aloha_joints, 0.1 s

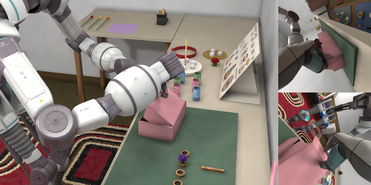R joints 73 32 -56 99 109 -91 -128, 580 24 174, 7 63 -77, -99 10 -1, 26, tips 21 26 153, 22 90 155, 9 55 93. L joints 15 42 -26 122 48 -11 -99, 606 125 97, 98 -8 -16, 8 100 -1, 0, tips 22 -49 153, 25 -69 155, 9 -56 79. Torso joints 481. Base. Camera 872 -1222 900, -23 84 -50, 97 25 -2
[0.268, 0.733, -0.447, 2.136, 0.834, -0.184, -1.729, 0.00, 0.022, -0.049, 0.153, 0.025, -0.069, 0.155, 0.009, -0.056, 0.079, 1.280, 0.561, -0.981, 1.730, 1.907, -1.591, -2.232, 0.22, 0.021, 0.026, 0.153, 0.022, 0.090, 0.155, 0.009, 0.055, 0.093, 0.481, 0.000, 0.000, 0.000]

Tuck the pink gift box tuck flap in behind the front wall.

[0.268, 0.730, -0.444, 2.135, 0.832, -0.191, -1.727, 0.00, 0.022, -0.050, 0.152, 0.025, -0.069, 0.154, 0.009, -0.056, 0.079, 1.278, 0.562, -0.980, 1.725, 1.905, -1.593, -2.240, 0.21, 0.022, 0.027, 0.153, 0.022, 0.090, 0.155, 0.009, 0.055, 0.093, 0.481, 0.000, 0.000, 0.000]
